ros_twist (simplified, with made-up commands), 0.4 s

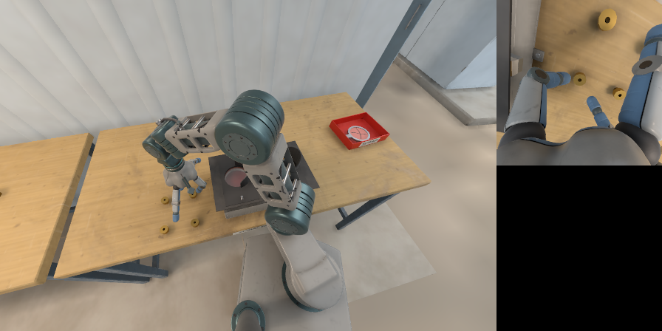R 297 440 71, 0 0 -100, 2 100 0, 50, tips 0 -34 158, 124 0 138, 0 34 158, -124 0 138. Base. Head 7 55. Camera 11 173 685, 56 7 -82, 13 -99 0

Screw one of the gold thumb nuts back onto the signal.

twist: {linear: {x: -0.005, y: -0.002, z: -0.056}, angular: {x: 0.00, y: 0.00, z: 0.00}}
gripper: {position: 0.050}
thumb: {thumb_x: 0.000, thumb_y: 0.000, thumb_z: 0.000}
index: {index_x: 0.000, index_y: 0.000, index_z: 0.000}
middle: {middle_x: 0.000, middle_y: 0.000, middle_z: 0.000}
ring: {ring_x: 0.000, ring_y: 0.000, ring_z: 0.000}
cmd_vel: {linear: {x: 0.000, y: 0.000}, angular: {z: 0.000}}
head: {pan: 0.00, tilt: 0.00}
